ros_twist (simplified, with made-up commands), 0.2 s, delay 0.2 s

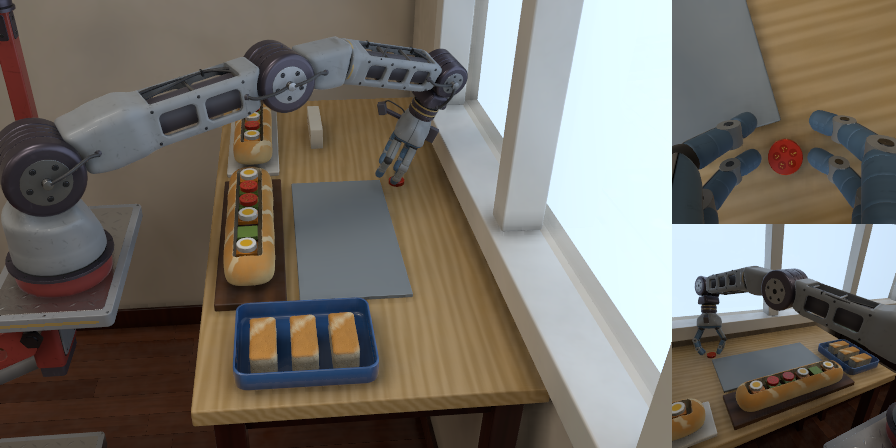R 898 355 36, -39 11 -91, 26 96 0, 43, tips 18 -30 146, 18 29 146, -18 29 146, -18 -29 146. Base. Camera 651 -1032 779, 8 84 -54, 100 -9 0

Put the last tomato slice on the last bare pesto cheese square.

twist: {linear: {x: -0.002, y: -0.003, z: -0.005}, angular: {x: 0.00, y: 0.00, z: 0.00}}
gripper: {position: 0.045}
thumb: {thumb_x: 0.000, thumb_y: 0.000, thumb_z: 0.000}
index: {index_x: 0.000, index_y: 0.000, index_z: 0.000}
middle: {middle_x: 0.000, middle_y: 0.000, middle_z: 0.000}
ring: {ring_x: 0.000, ring_y: 0.000, ring_z: 0.000}
cmd_vel: {linear: {x: 0.000, y: 0.000}, angular: {z: 0.00}}
